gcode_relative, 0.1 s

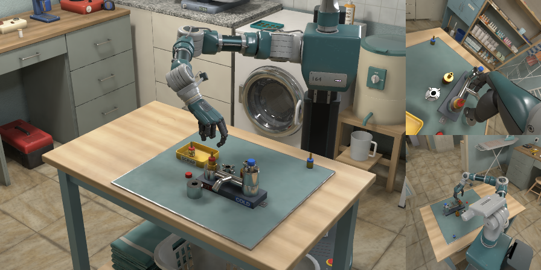R 530 -316 175, 0 1 -100, 34 94 1, 47, tips 15 16 125, 24 78 126, 7 78 126, -10 41 63, -21 39 58. Base. Camera 2014 59 1001, -85 -23 -47, -26 97 -1

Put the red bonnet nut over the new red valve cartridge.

G91 G1 X-3.2 Y6.0 Z1.0 A0.0 B0.0 C2.9 S51.4
M100 (ring) 0.0 0.0 1.3
